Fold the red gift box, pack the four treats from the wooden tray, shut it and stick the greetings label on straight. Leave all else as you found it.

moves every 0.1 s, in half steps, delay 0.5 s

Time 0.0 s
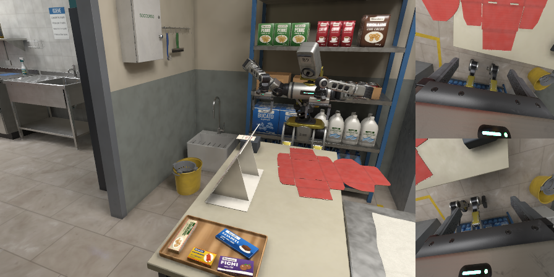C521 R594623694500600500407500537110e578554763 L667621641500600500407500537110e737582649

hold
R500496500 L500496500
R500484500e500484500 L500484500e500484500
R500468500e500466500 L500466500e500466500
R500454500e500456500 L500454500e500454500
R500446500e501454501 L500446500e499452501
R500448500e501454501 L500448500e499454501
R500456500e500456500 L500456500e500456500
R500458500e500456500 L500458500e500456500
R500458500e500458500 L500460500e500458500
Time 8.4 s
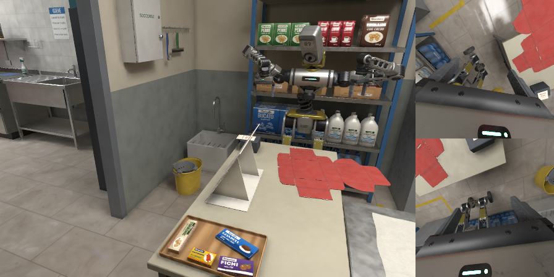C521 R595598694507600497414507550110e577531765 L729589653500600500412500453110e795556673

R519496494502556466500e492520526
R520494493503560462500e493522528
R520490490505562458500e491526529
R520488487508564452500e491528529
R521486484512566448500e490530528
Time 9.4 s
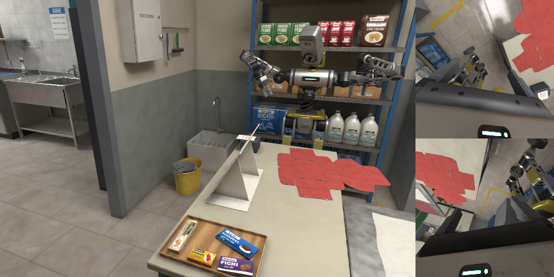C521 R604596692547584473503530595110e573540778 L729589653500600500412500453110e795556673

R507472472535558417500e489552518
R506472471540554413500e491548514
R503472470541550409500e492548510
R499476469544544403500e491552505
R496480469547538400500e491554502
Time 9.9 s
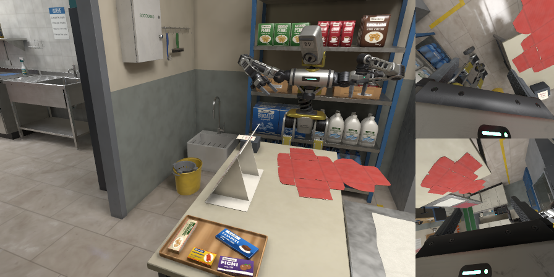C521 R609590686566557451565489575110e571549785 L729589653500600500412499453110e795556673

R496484469550532398500e492554494
R497488467552526396500e492550491
R500494467555522394500
R503502465556516392500
R507508466556510392500e494552476
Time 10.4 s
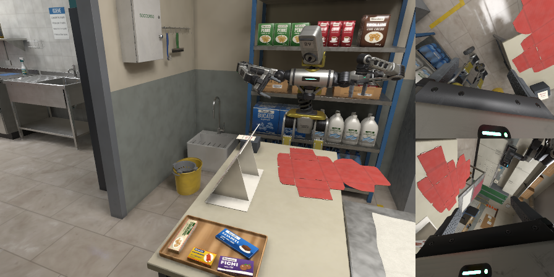C521 R610583679569522431549416523110e568563788 L729589653500600500412500453110e795556673

R512514465558506394500e494542473
R517518463560502394500
R519530456563502394500
R517546441569508394500
R512564427573516407500
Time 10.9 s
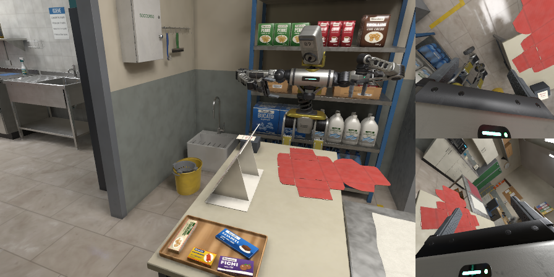C521 R610581670559496420457414473110e567577785 L729589653500600500412500453110e795556673

R508578423570520434500
R508584428564518461500e501518421
R514584441562514479500e504512421
R526586457560510489500e505506425
R532580473558508496500e508494423
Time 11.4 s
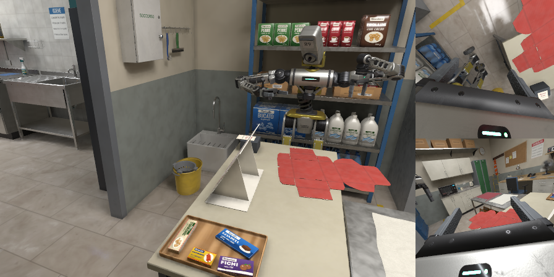C521 R614588658547492412413512452110e566589775 L729589653500600500412500453110e795556673

R537574488557504500500e511488425
R540568499555500504500e512484430
R536562510556498508500e515478430
R534550520553498511500e516472434
R528540528549496515500e519466437
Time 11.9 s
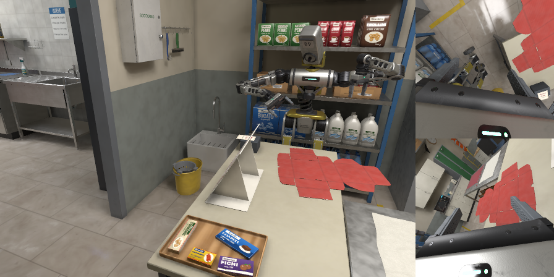C521 R618610641536531412422562490110e566594754 L729589653500600500412500453110e795556673

R521534532546496518500e518468446
R514526536543496518500e521468449
R509518537540496518500e521468454
R504510537536496519500e519468461
R500504535532498520500e520464463
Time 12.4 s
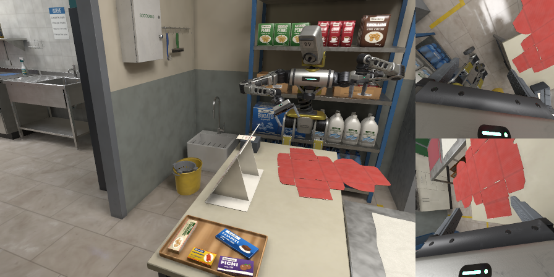C521 R628627641533572439419555521110e570590735 L729589653500600500412500453110e795556673

R497500532529498520500e518470470
R494496529526498517500e517472474
R494496527523498514500e514474477
R492494521518498514500e514480482
R494490517514498512500e511480488
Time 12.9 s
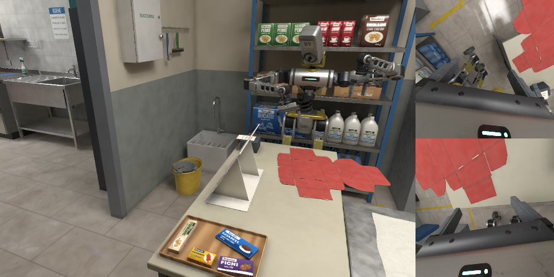C521 R632634651520594472411529535110e575581722 L729589653500600500412500453110e795556673

R495494515511500509500
R498496510508500506500
R498496504
hold
hold
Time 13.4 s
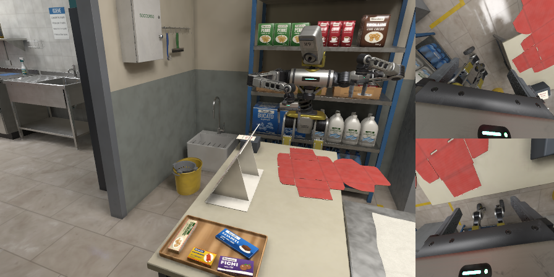C521 R630632659504600495407506537110e580572715 L729589653500600500412500453110e795556673

hold
B500500498
B501500494
B501500487
B502500479
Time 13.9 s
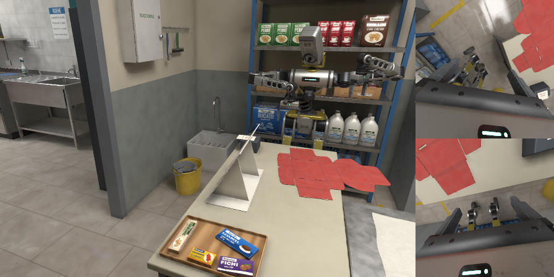C521 R630632661500600500407500537110e581572714 L729589653500600500412500453110e795557673

R499500501 B503500472
B504500465
L499500499 B504500459
L497500500 B505500453
R499500501 B505500447
B506499441
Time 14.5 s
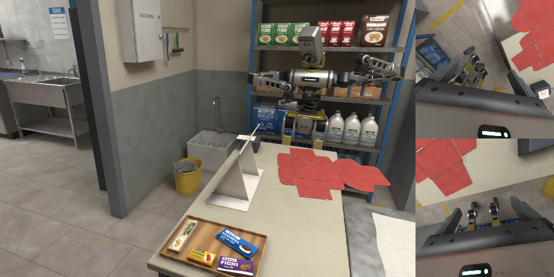C521 R625631663500600499409500541110e578572720 L724589651500600500409499457110e789557667

B506499436
B507499431
B507500427
R500500500501502499500 B508500424
B508500421
